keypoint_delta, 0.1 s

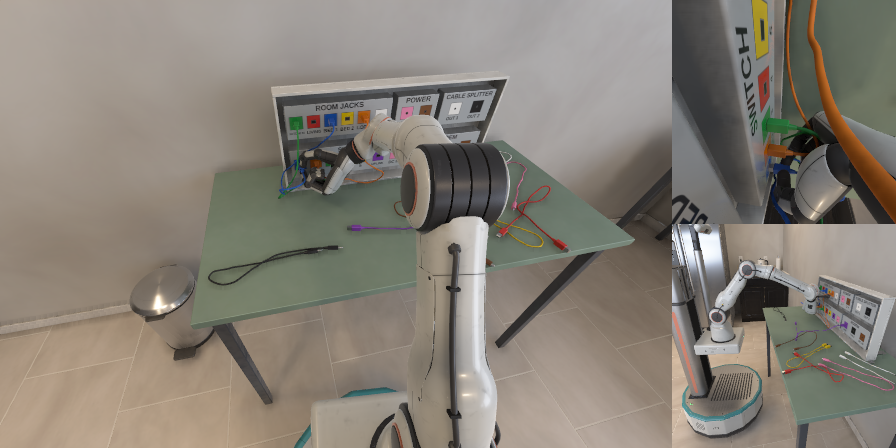R -114 482 739, -95 7 32, 3 99 -14, 0, tips 23 53 154, 26 81 158, 9 64 89, -14 61 79, -31 59 72. Base. Camera 583, 0 70 72, 100 0 0

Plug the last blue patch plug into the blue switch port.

R499502503500496498500505497t505526485i506473482m500500500r500500500l501500500 B500500500
